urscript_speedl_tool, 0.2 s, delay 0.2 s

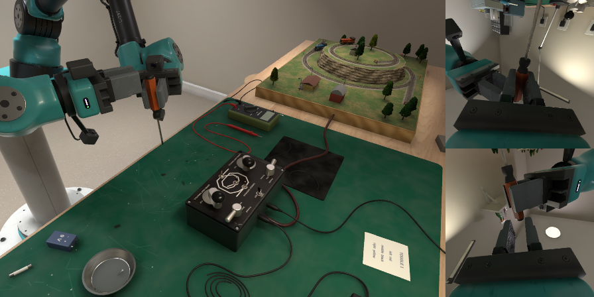R -156 227 503, 84 -4 54, -54 3 84, 22. L -123 270 523, 4 4 -100, 100 -9 4, 17. Camera 465, 3 60 80, 100 -4 0

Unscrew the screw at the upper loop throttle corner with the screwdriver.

speedl(in_tool([0.000, 0.000, 0.000, 0.00, 0.00, 0.00]), a=5) # right
rq_move(152) # right
speedl(in_tool([0.000, 0.000, 0.000, 0.00, 0.00, 0.00]), a=5) # left
rq_move(255) # left
